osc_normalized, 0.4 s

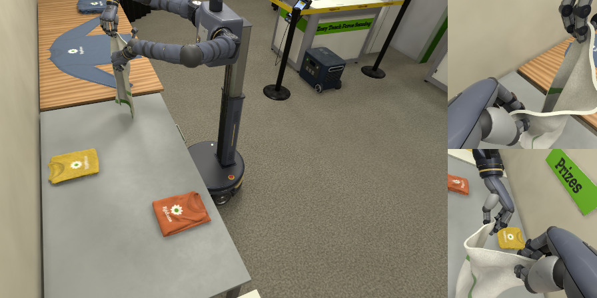R 562 -124 1323, 0 11 -99, 57 82 9, 0, tips 17 47 121, 23 58 125, 3 56 125, -12 52 122, -28 53 109. L 558 17 1225, -22 -49 -84, -92 40 1, 0, tips 14 -45 122, 17 -59 126, 4 -54 125, -12 -50 122, -27 -51 110. Base. Camera 718 1495 2026, -34 -63 -69, -91 40 8

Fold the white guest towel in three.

[0.037, -0.020, -0.005, 0.021, 0.020, -0.330, 1.00, 0.000, 0.000, 0.000, 0.000, 0.000, 0.000, 0.000, 0.000, 0.000, 0.000, 0.000, 0.000, 0.000, 0.000, 0.000, 0.052, 0.107, 0.152, 0.178, -0.116, 0.135, 1.00, 0.000, 0.000, 0.000, 0.000, 0.000, 0.000, 0.000, 0.000, 0.000, 0.000, 0.000, 0.000, 0.000, 0.000, 0.000, 0.000, 0.000, 0.000]
